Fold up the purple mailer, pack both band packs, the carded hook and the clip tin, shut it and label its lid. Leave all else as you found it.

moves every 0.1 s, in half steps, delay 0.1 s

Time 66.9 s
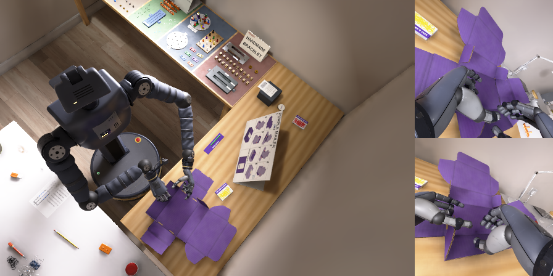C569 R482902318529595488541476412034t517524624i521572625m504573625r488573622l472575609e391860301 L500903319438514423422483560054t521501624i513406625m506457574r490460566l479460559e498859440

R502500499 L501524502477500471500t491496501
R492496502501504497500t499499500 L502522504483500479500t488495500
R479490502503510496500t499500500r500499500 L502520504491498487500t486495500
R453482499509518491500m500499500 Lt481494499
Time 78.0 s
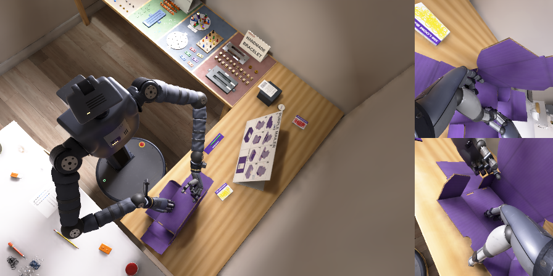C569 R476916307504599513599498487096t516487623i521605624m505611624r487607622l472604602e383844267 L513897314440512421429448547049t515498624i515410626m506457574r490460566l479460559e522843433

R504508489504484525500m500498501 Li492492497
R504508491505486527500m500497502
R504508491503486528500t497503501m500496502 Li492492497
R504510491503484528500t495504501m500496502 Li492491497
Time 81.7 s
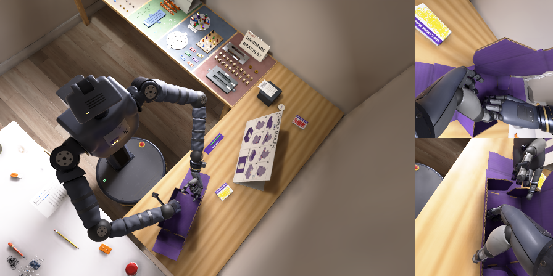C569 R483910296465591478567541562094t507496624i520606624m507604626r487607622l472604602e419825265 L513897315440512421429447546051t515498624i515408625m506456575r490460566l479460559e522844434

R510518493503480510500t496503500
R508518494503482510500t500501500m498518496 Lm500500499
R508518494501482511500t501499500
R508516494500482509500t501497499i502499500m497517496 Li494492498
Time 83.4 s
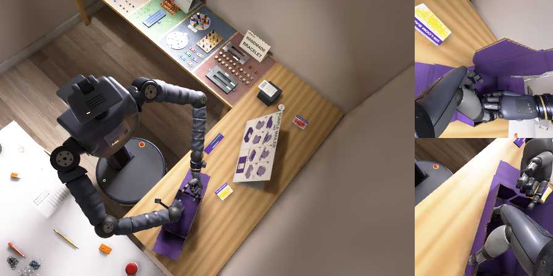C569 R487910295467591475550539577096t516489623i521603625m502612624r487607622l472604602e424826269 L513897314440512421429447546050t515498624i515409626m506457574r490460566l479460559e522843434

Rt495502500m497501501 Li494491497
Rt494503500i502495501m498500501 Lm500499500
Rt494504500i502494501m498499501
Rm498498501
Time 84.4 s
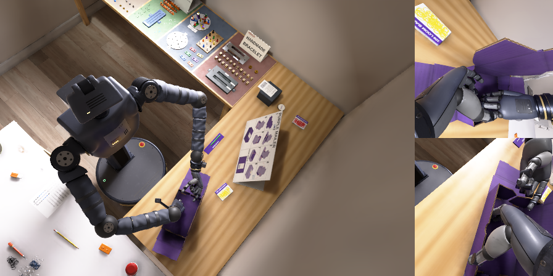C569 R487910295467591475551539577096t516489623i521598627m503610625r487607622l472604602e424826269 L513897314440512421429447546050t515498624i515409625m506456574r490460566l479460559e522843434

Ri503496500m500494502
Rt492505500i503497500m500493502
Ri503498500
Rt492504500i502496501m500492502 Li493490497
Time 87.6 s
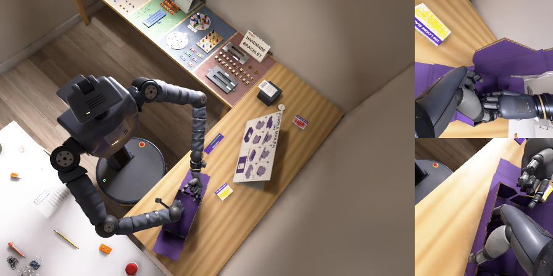C569 R487910294466590474551541576094t517492623i521598626m504603626r488607622l472604602e424826269 L513897314440512421429447546050t515498624i515408625m506457574r490460566l479460559e522844434

Ri502492502
Rm499518497r500500499
Ri502493501m499519496 L503524501503500505500
L498526501498496496500i495491497
Rm499520496 L496530502493490486500
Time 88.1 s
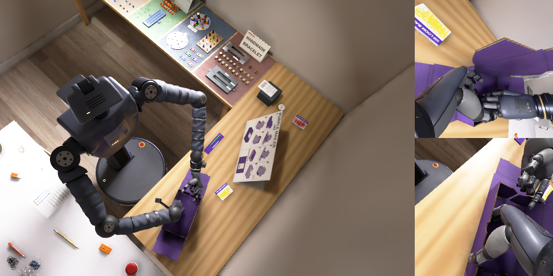C569 R487910294466590474551541576093t517493623i520598626m504603626r488606621l472604602e424826269 L513897314440512421428449546050t515498624i515408625m506457574r490460566l479460559e519846435

Rt495501500i502493502 L497534504490488480500
Rm499521495 L500534504489488479500m500499500
L503534505488488477500
Ri502494501m499521495 L504534504488486477500
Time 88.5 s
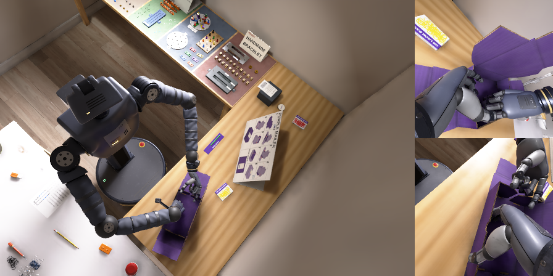C569 R487910294466590474551541576093t517493623i520597627m504604626r488607621l472604602e424826269 L512899314449515415416469545051t515498624i515407625m506457573r490460566l479460559e502861439

Ri503495501 L507534505489486479500i495493498m500499502
Ri503496501m498522495 L507534505489486479500i495494498m500499502
Ri503497501m498522494 L508534503488486477500
L508534503489486479500i495496499e416536475
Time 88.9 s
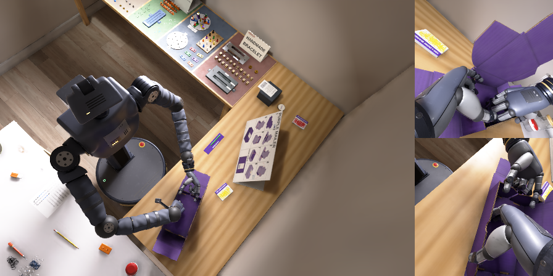C569 R487910294466590474551541576093t517494623i521598626m505605626r488607621l472604602e424826269 L512902314459515410409492540052t515498624i515405625m506456574r490460566l479460559e485870437

Rm498522494 L508532503494488483500e435526477
Ri503497501m498523494 L505530502497492490500t493499500i495498499
Ri503498500 L504528500500494496500t491495501i500505501r500500499
Rt496500500i503498500m498523493 Lt490487500i501515501m500500497r500500497l500500498
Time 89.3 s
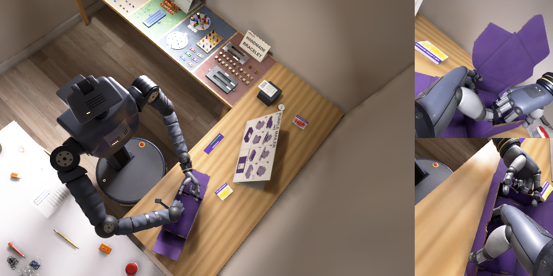C569 R487910294466590473551541576093t517494623i521599626m504605626r488607621l472604602e424826269 L513903314466513407406506535054t527499624i514404625m506456574r490460566l479460559e476873434

Ri503500500 Lt490478500i502523501
Ri503500500 Lt489477499i501524499m500500497r500500497l500500497
Rm497523493 Lt488490500i500511499m500500497r500500497
L503522501t488503501i499498500m500500497r500500497l501499498
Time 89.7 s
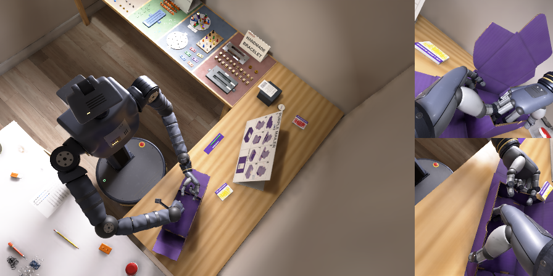C569 R487910294466590473550541576094t517494624i521599626m505606625r488607621l472604602e424826269 L513904314467514407406505534022t528479624i517427626m506456571r490460563l479460557e476874434

Lt487510501i498490501m500500497r500500497l501499498
Lt487511500i498489500m500500497r500500497l500499498
R498514501498500505500i503498501m497523494 Lt487511500i498489500m500500497r500499498l500500498
R498502501500514504500i503497501 Lt488511499
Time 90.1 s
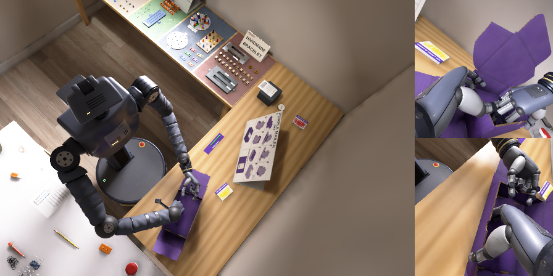C569 R487910293466590473551541576095t517494624i521600626m504607625r488607621l472604602e424826268 L513904314467514406406506534031t527484625i517421626m506456568r490460560l479459554e476874434

R496494491499524503500 Lt488511500i498492499m500501500r500499501l500500501
R487496471501520502500m497515495 Li498493499m500501502r500500502l500501502
R478500451501514502500t500496500m498502499e470488479 Lt488508500m500500503r500500503
R473502442502510499500t502494500i499503499m502484505 Lm500500503l501501502
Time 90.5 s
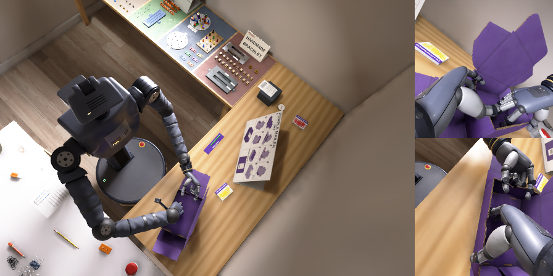C569 R485909290463591479561541568096t513494623i523598626m501628619r488607621l472604602e418824265 L513904314467514406406506534040t527490625i517415626m506457568r490459561l478460555e476874434

R472502440504508498500i498506499m503480506 Lt488506499i498496499m500500503r500500502
R473504442504508498500i498507498m502483504 Lm500500503r500500502l500500502
R478504448504508498500i499505499
R489502470i499503499 Lt487506500
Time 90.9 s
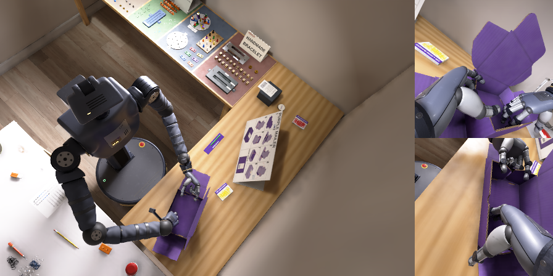C569 R478909278463592483566538565096t515488623i522604625m504608625r488607621l472604602e410824261 L513904314467514406406506534042t528491625i518412626m506457571r490459563l479461557e476873434

R497502490 Lm500500502r500500501
Rm500499500 Li497497500
Ll501500501
hold
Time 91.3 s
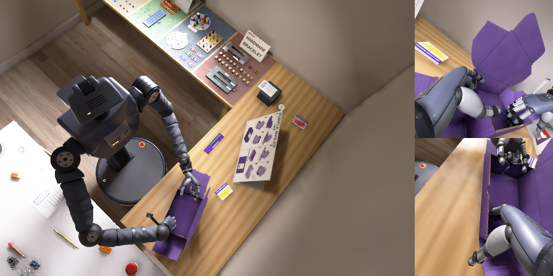C569 R477909275463592484567538564096t515488623i521606624m504607625r488607621l472604602e409824261 L513904314467514407406505534044t528493625i518411626m506457572r490459564l478460558e476873434

Li497498499
R505504497
hold
hold
hold
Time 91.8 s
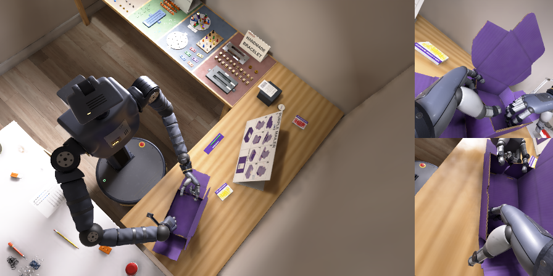C569 R478909275463592484567538564096t515488623i521606624m504606625r488607621l472604602e410824261 L513904314467514407406506534044t528493625i518411626m506457572r490459564l479461558e476873434

hold
hold
hold
hold
hold
R504502498
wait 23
R496504502500502500500 L503528505
R488504504 L503530505500500500500
R486504507500506500500 L503530505501504502500
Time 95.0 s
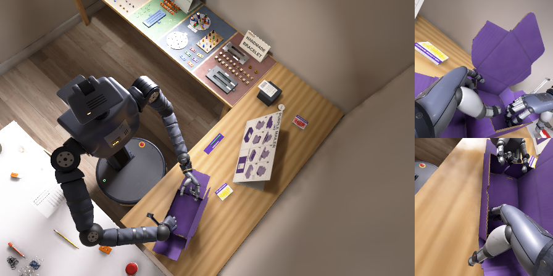C569 R477909276463592484567538564096t515488623i521606624m504606625r488607621l472604602e408824260 L513904314467513407406506534044t528493625i518411626m506457572r490459564l479461558e476873434

R488502513500508500500 L503528505503508501500
R489504514501510502500i501500500 L504528507503510501500
R488504517501510502500 L504528507501510502500
R488504515501510502500i503499501e486494494 L501528506501510502500
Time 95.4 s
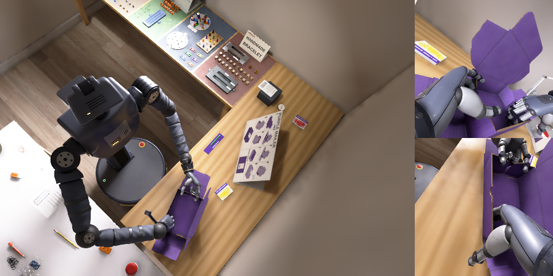C569 R474909278463592487572537559096t515488623i519606624m504606625r488607621l472604602e405824259 L513904314461513409408506540044t528493625i519411626m506457572r490459564l479461558e482872435

R486502516501508502500e487492493 L501528506503510501500
R488502515501508502500i504499501e488496495 L503528505502510499500
R488504515501508502500i504498501e485498496 L503528505503510501500
R488504515501508502500e487498497 L503528505503510501500
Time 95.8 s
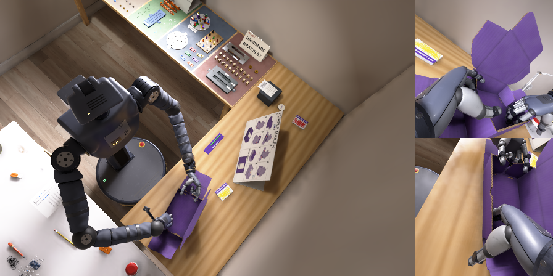C569 R471909281462592489576538553096t515488623i520607624m504606625r488607621l472604602e402823258 L513904314455513412412506547045t529494625i519411626m506457572r490459564l479461558e488869435

R488502515501510502500 L501528506503510501500
R488502517501510502500 L501528506503508501500
R488502517503508501500 L502528504501508502500
R488504517502508499500i502497501 L502528504501510502500
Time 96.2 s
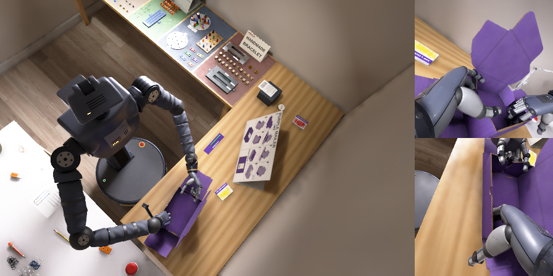C569 R469909285461592493580538547096t515488623i521607624m504606625r488607621l472604602e400822257 L513904314448513415415506553046t528494625i519410626m506457572r490459564l479461558e493867434

R490504516501508502500 L503528505503510501500
R494502510501504502500
hold
hold
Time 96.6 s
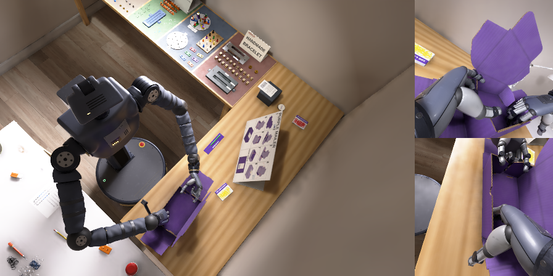C569 R467909287461592495582537543096t515488623i521606624m504606625r488607621l472604602e398822257 L513904314444513418418506557046t528495625i519410626m506457573r490459564l479461558e496866433

hold
Ri502497501
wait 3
Ri502496501
hold
Ri502495502
Ri502494502
Ri502492502 L500528504
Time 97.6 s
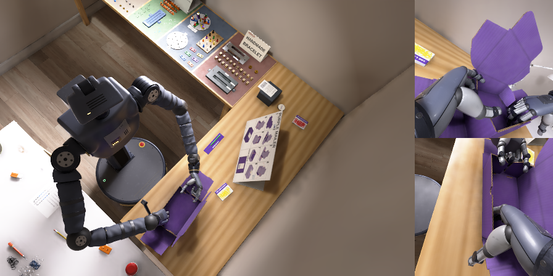C569 R467909287461592495582537543096t515488623i521606624m504606625r488607621l472604602e398822257 L513904314444514418418506557046t528495625i519410626m506457573r490459564l479461558e496866433

Ri502491502
Ri501491502
Ri501491503
Ri501489503
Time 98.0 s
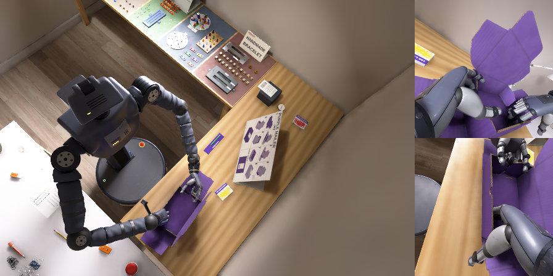C569 R467909287461592495582537543096t515488623i521604624m504606625r488607621l472604602e398822257 L513904314444514418418506557046t528495625i519410626m506457573r490459564l479461558e496866433

hold
Ri502488503
hold
hold
R497504499
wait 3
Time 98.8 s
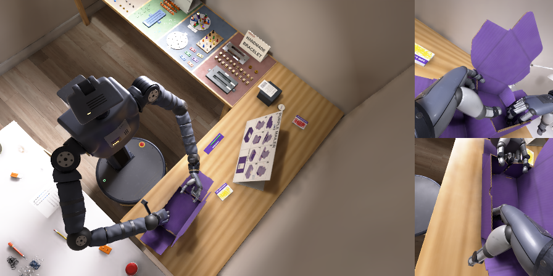C569 R467909287461592495582537543096t515488623i521600626m504606625r488607621l472604602e398823257 L513904314444514418418506557046t528495625i519410626m506457573r490459564l479461558e496866433

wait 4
Ri502492502
hold
hold
hold
R499502498t500502501i502490502m500497500r500498501l500498501
R506496490t499500500i502492501m500499500r500500501l500499500 L501528506504498503500
R513488482t500502501i502490502m500498501r500498500l500499501 L499528507504496504500
R512474485m500499500r500498500 L499528507505496506500
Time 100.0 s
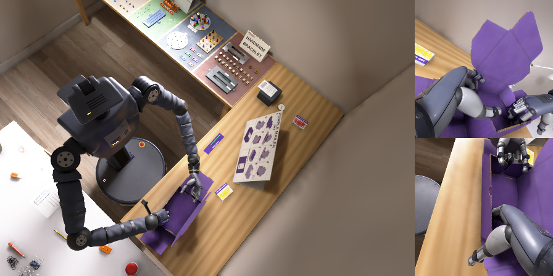C569 R468908286461592495582537543096t515489623i522595627m504605625r488606622l472603603e399822257 L513904314444514418418506557046t528495625i519410626m506457573r490459564l479461558e496866433

R510460493t500504501i500501500m500496500r500497500l500499501 L499528507505496506500
R510454497t500508502i499503499r500497500l500498501 L499530507505494506500
R507454496t500505500i498506498m500497500r500497500l500499500 L500530509506494508500
R507454496t500508501i499503499r500496500l500497502e500472491
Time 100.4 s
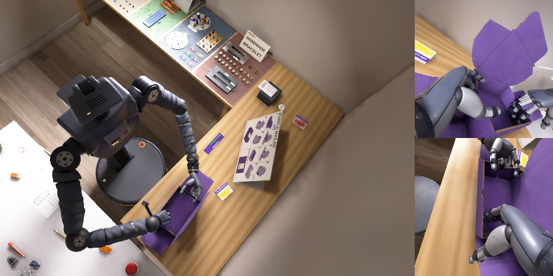C569 R469900285461592495582537544088t515495625i522594627m504601625r488602622l472601604e398818255 L512904314446514417417502555045t527494625i520411626m506457573r490459564l479461558e495866434

R509456496t500517502i499495501m500495501r500495500l500496502
R506462495502508499500t500502500i500501500m500498500l500498501
R504470494503516496500t500510500i500495500m500496500r500496500l500496502
R501480488501526493500t500492498i500503498l500502499
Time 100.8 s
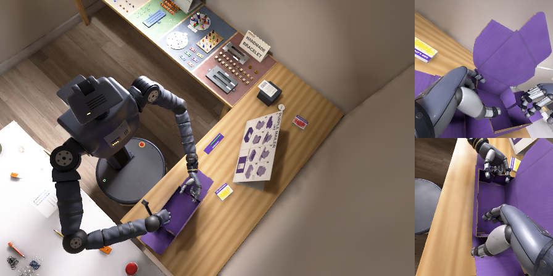C569 R470891285462592497584536541076t515505626i521594627m504598625r488597622l472598605e396813254 L512904314446514417416501555045t527494625i520412626m506457572r490459564l479461558e495866435

R498488487503532492500t500496499i500500499m500496500r500497500l500497502
R496494487504536491500t500498499m500498500
R494496487504536491500t500511500i500496501m500497500r500497500l500495502
R492494488504536489500t500502500i500498500m500499500l500499500
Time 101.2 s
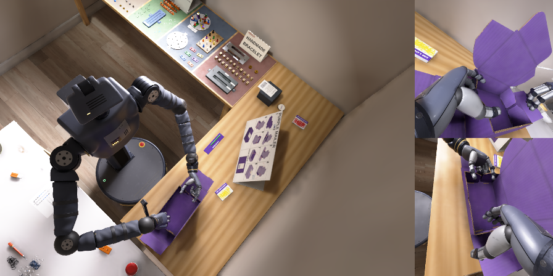C569 R469888283468595507593530520077t515503625i521594626m504594625r488594622l472596607e387813253 L512904314446514417416501555045t527494625i520412626m506457572r490459564l479461558e495866435

R492494488504536489500t500511500i500492500m500495500r500497500l501497501
R489496487504536489500t500495499i500500499m500497500
R487498488504536489500t500502500i500501500m500499500r500497500l500497502
R487500488504536489500t500495500i500501500m500498500l500498501
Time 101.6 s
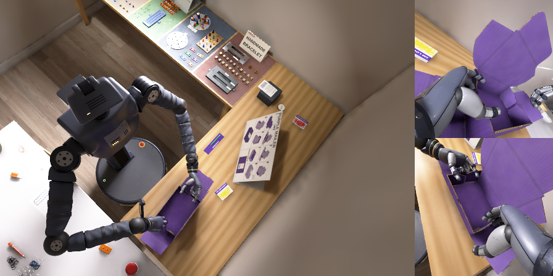C569 R466886281480597516598521495066t515509625i521589626m504590625r488591622l473592608e377813253 L512904314446514417416501555045t527494625i520412626m506457572r490459564l479461558e495866435

R488502490504536491500t500499500i500497500m500497500r500497500l500497501
R487502491504536491500t500506500m500498500e462500505
R486504489504536489500t500501500m500497500r500497500l500498500
R484506490504536489500t500505500i500497500
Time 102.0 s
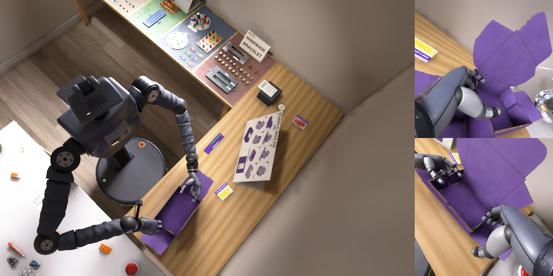C569 R463886279493597523594514469064t515510625i521588625m504588625r488588622l473587610e369813254 L512904314446514417416501555045t527494625i520412626m506457572r490459564l479461558e495866435

R485508492504536491500t501514499i500491500m500494500r499497500l499500499
R486508494504536491500t500501500i500499500m500499500
R487508491504536489500t500510499i500494500m500495500r500497500l499501499
R485510492504536489500t499493500i500501500m500498500
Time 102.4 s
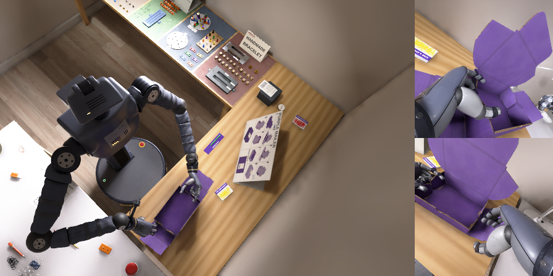C569 R460887278507596526584508446052t516517625i521583626m504584625r487585622l473583611e361816257 L512904314446514417416501555045t527494625i520412626m506457572r490459564l479461558e495866435

R486510494504536489500t500496500i500498500m500497500r500497500l499504498
R487512496504536491500l499501498 L503530505
R486512494504536491500t500499500r500497500l499505498
R487512496504536489500t500507500i500497500m500499500l500498498
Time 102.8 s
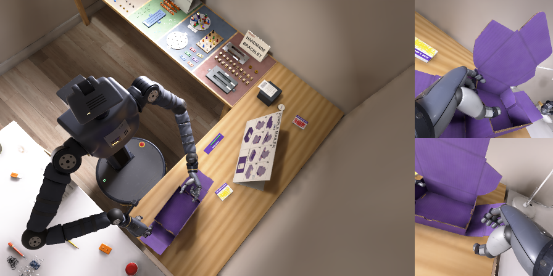C569 R456889277521595524567504426054t515513625i521581626m504582625r487582622l473583611e356819259 L512904314446514417416501555045t527494625i520412626m506457572r490459564l479461558e495866435

R487512497504538489500t500503500i500497500m500497500r500497500l500501499
R488512499505538488500t500511498i500494499m500496499l500496500e493514508
R488514499506536490500t500500499i500497500m500497500r500497500l500497500
R488514499504536491500t500505500i500497500m500499500l500496500
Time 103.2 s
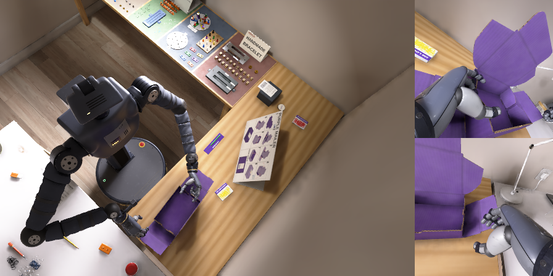C569 R453891276535591519544502410042t515520624i521577625m504578625r487579622l473582609e354823261 L512904314446514417416501555045t527494625i520412626m506457572r490459564l479461558e495866434

R487514502504536491500t501509499i500495500m500497500r500497500l500496500
R489514501504536489500t500501500i500498500m500499500
R489514501504536489500t500507498i500494499m500496499r500497500l500497500
R490516503504536491500t499496501i500499500m500500501
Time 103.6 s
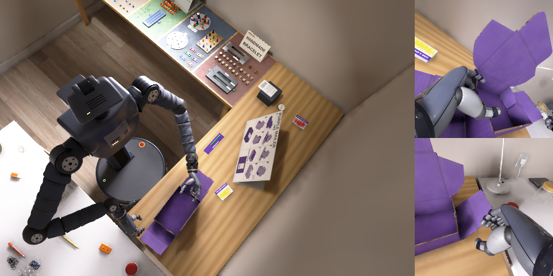C569 R450893277547588511519502402035t516525623i521573625m504576625r487576622l472578609e354829264 L512904314446514417416501555045t527494625i520412626m506457572r490459564l479461558e495866434

R490514503503536492500m500496500r500497500l500497500
R493514504502536490500t500498501i500500501m500500501
R494516505504536489500t501508498i500496499m500498499r500497500l500497500e515534512
R494516505504536491500t500502500i500499500m500499500
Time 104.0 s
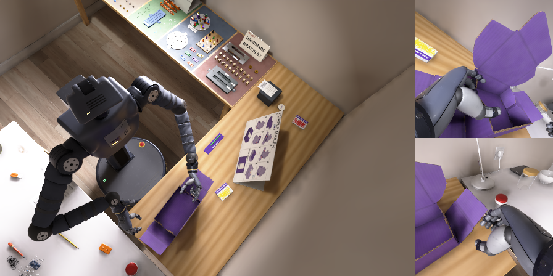C569 R448895277555584499492504400034t515523624i521571626m504574625r487573622l472575609e356836267 L512904314446514417416501555045t527494625i520412626m506457572r490459564l479461558e495866434

R496514504504534491500t501509498i500495499m500496499
R499510503502522495500t499495501i500502500m500497500
Ri500501500
hold
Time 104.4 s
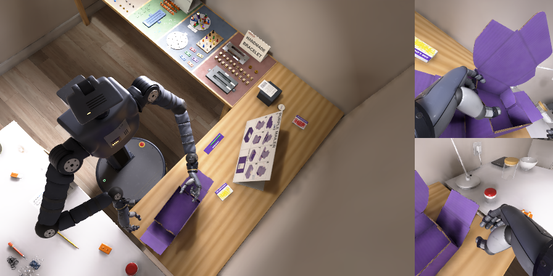C569 R447897278558581489473507404027t515528623i521569625m504571625r488571622l472573609e358841270 L512904314446514417416501555045t527494625i520412626m506457572r490459564l479461558e495866435

hold
R486516458500498504500
R473530420498496505500
R490548409498496505500
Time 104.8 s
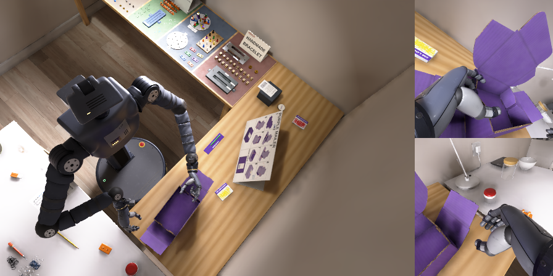C569 R444899272557582489474506404032t515523624i521570625m504570625r488571622l472573609e354837268 L512904314446514417416501555045t527494625i520412626m506457572r490459564l479461558e495866435

R523556421498496505500e517496489
R548540440
R557514453
R554498469504502500500
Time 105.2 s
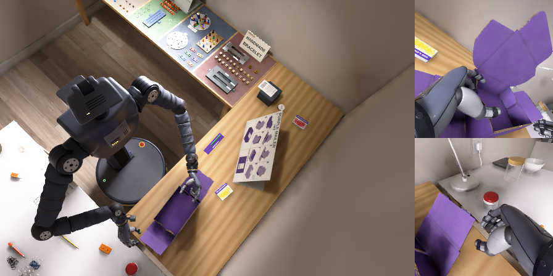C569 R449908258555583490476504403032t515523624i521570625m504570625r488571622l472573609e360838267 L512904314446514417416501555045t527494625i520412626m506457572r490459564l479461558e495866435

R546488479510504497500
R534476501520508490500
R527464518527512487500
R524460526532512484500t501500500
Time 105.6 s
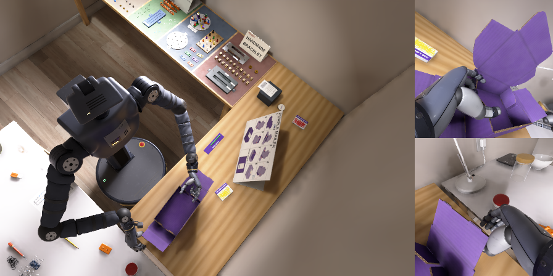C569 R457904256559580496473515405032t514523624i521570625m504570625r488571622l472573609e362837266 L512904314446514417416501555045t527494625i520412626m506457572r490459564l479461558e495866435

R528462529531510482500t501499500i500502500m500501500r500501500l500501500e498484492
R533468535525506487500t501499501e513494494
R539476543515504495500t501497501i500503501m500503501r500502500l500503500e526510498
R542482548510504497500m500502500r500502500l500502500e537522502
